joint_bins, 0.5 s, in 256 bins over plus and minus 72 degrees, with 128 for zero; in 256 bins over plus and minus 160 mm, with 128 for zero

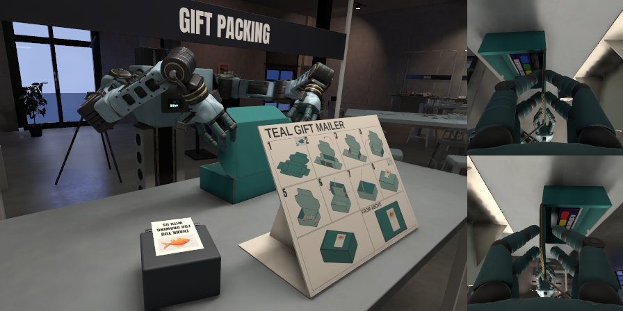R joints 70 33 -43 74 90 -97 -147, 575 -147 186, 5 56 -83, -100 -1 -7, 16, tips 19 -15 131, 19 18 131, -19 16 131, -19 -16 131. L joints 83 43 -68 76 107 -84 -148, 572 157 184, 6 -56 -83, 100 1 7, 0, tips 19 4 130, 19 -8 131, -19 -8 129, -19 4 129. Torso joints 599. Base. Camera 1166 -608 349, -74 62 -26, 64 77 3

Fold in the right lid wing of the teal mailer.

128 128 128 128 128 128 128 17 128 129 128 128 124 128 128 122 128 128 132 128 128 128 128 128 128 128 128 0 128 128 128 128 128 127 128 128 127 128 128 128 128 128 128 128
